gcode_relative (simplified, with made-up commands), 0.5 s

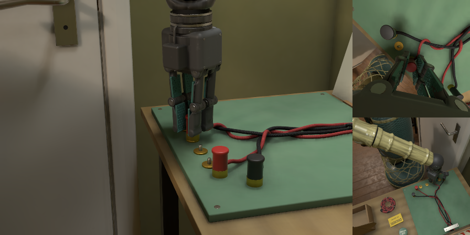R 608 81 36, 1 -1 -100, 49 -87 1, 19. Camera 354 -621 323, 29 89 -36, 95 -31 -2

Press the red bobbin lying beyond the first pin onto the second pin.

G91 G1 X-0.3 Y-1.0 Z-0.4 A0.2 B0.1 C0.0 S33.4
